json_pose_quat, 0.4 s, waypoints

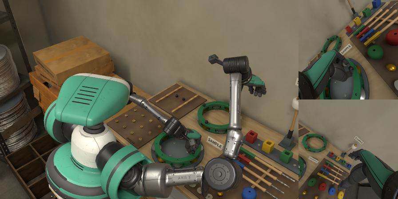R 536 -307 417, 0 0 -100, 100 0 0, 96, tips 15 -12 123, 21 106 124, 4 106 125, -13 107 122, -28 104 102. L 460 -136 80, 0 0 -100, -100 9 0, 4, tips 15 -33 124, 16 -60 125, 6 -44 67, -10 -42 60, -22 -40 54. Base. Camera -286 -774 1107, 50 62 -60, 74 -67 -6
{"right": {"position": [0.536, -0.307, 0.417], "rotation": [0.000, 0.707, 0.707, 0.001], "gripper": 0.096, "thumb": [0.015, -0.012, 0.123], "index": [0.021, 0.106, 0.124], "middle": [0.004, 0.106, 0.125], "ring": [-0.013, 0.107, 0.122], "little": [-0.028, 0.104, 0.102]}, "left": {"position": [0.460, -0.136, 0.080], "rotation": [0.001, 0.674, -0.739, 0.001], "gripper": 0.004, "thumb": [0.015, -0.033, 0.124], "index": [0.016, -0.060, 0.125], "middle": [0.006, -0.044, 0.067], "ring": [-0.010, -0.042, 0.060], "little": [-0.022, -0.040, 0.054]}, "base": [0.000, 0.000, 0.000]}

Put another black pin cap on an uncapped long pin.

{"left": {"position": [0.461, -0.135, 0.072], "gripper": 0.000, "thumb": [0.015, -0.037, 0.123], "index": [0.016, -0.056, 0.124], "ring": [-0.010, -0.042, 0.059], "little": [-0.021, -0.040, 0.053]}}
